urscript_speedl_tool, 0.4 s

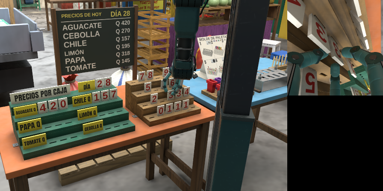R 157 592 1461, -35 91 -21, -43 -35 -83, 28, tips 0 -22 153, 19 11 153, -19 11 153. Base. Camera 709, 1 39 92, 100 -2 0

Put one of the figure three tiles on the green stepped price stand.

speedl(in_tool([0.001, -0.003, 0.004, 0.00, 0.00, 0.00]), a=5)
rq_move(219)
set_thumb([0.000, 0.011, -0.001])
set_index([-0.011, -0.007, 0.001])
set_middle([0.009, -0.005, 0.000])
set_base([0.000, 0.000, 0.000])
